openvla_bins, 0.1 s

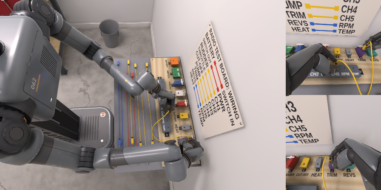R 221 219 756, 0 -28 96, 97 24 8, 0, tips 16 36 123, 24 57 125, 6 45 63, -14 43 56. L 127 79 829, 7 86 50, -93 24 -29, 0, tips 18 -35 123, 24 -57 125, 6 -45 63, -14 -43 56. Base. Camera 850, 5 -38 -92

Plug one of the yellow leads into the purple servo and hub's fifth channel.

128 128 130 128 127 128 0 128 128 128 128 128 128 128 128 128 128 128 128 129 129 130 128 127 128 0 128 128 128 128 128 128 128 128 128 128 128 128 128 128 128
